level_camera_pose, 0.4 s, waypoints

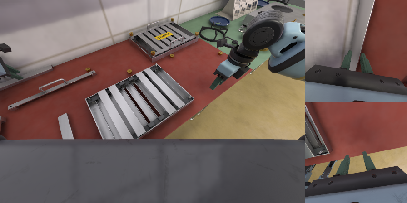R 277 342 284, -1 100 0, 82 1 58, 40. L -681 374 372, -24 91 33, 53 41 -75, 27. Base. Head 0 60. Camera 419, 0 87 50, 100 0 0
R569586321499600500582501558040 L330594343476591533553541425027 B500500500 E500500

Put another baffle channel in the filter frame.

L330597343482595525555531422018
